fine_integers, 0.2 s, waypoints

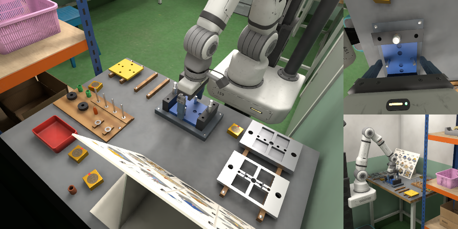R 395 -65 51, 0 0 -100, 100 1 0, 106. Camera 850 153 545, -57 -36 -74, -58 81 6
39548,-6534,5136,22106,22308,-74,10601

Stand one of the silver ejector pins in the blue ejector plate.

40615,-7137,8018,22145,22173,26,6601
